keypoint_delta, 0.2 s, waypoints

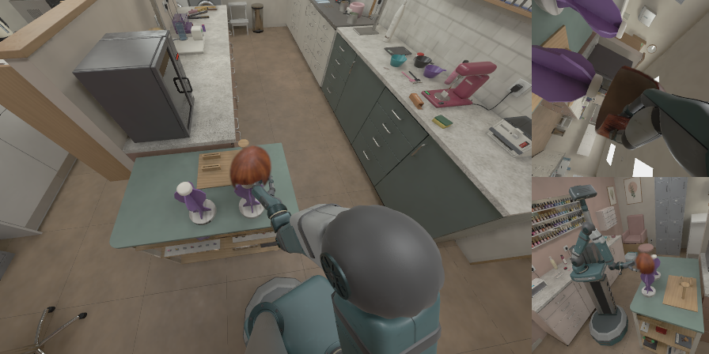R 6 557 354, 23 21 95, -92 -28 28, 0, tips 15 37 124, 21 51 125, 4 54 125. Base. Head 63 57. Camera 891, 0 84 54, 100 0 0

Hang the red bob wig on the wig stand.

R498510499494498501502500498t507515495i499494498m501491495 B500500500
